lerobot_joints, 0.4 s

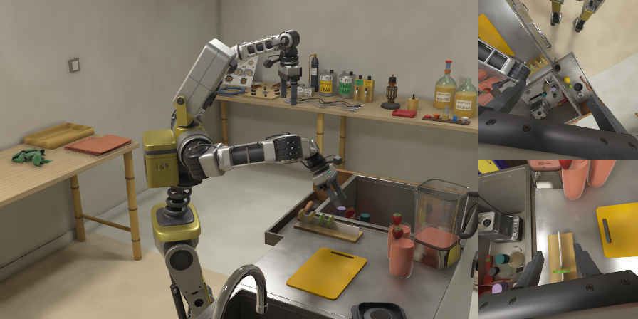R joints 109 35 -119 103 -113 79 109, 533 -225 137, 45 -36 -82, -62 -79 1, 54. L joints 150 -9 -128 47 -19 106 -136, 403 -24 467, 0 0 -100, 0 100 0, 110. Torso joints 474. Base. Camera -178 -1889 956, 19 92 -35, 98 -21 -2
{"right_j1.pos": 109.4, "right_j2.pos": 35.1, "right_j3.pos": -119.1, "right_j4.pos": 102.6, "right_j5.pos": -112.7, "right_j6.pos": 79.2, "right_j7.pos": 109.1, "right_grip.pos": 49, "left_j1.pos": 150.4, "left_j2.pos": -8.8, "left_j3.pos": -128.4, "left_j4.pos": 47.1, "left_j5.pos": -18.5, "left_j6.pos": 106.5, "left_j7.pos": -135.6, "left_grip.pos": 100, "t1.pos": 474.3, "forward.pos": 0.0, "left.pos": 0.0, "turn_left.pos": 0.0}

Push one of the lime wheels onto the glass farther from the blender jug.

{"right_j1.pos": 104.3, "right_j2.pos": 28.7, "right_j3.pos": -120.3, "right_j4.pos": 102.3, "right_j5.pos": -114.2, "right_j6.pos": 81.6, "right_j7.pos": 122.7, "right_grip.pos": 49, "left_j1.pos": 150.5, "left_j2.pos": -8.7, "left_j3.pos": -128.4, "left_j4.pos": 47.1, "left_j5.pos": -18.5, "left_j6.pos": 106.5, "left_j7.pos": -135.6, "left_grip.pos": 100, "t1.pos": 474.0, "forward.pos": 0.0, "left.pos": 0.0, "turn_left.pos": 0.0}
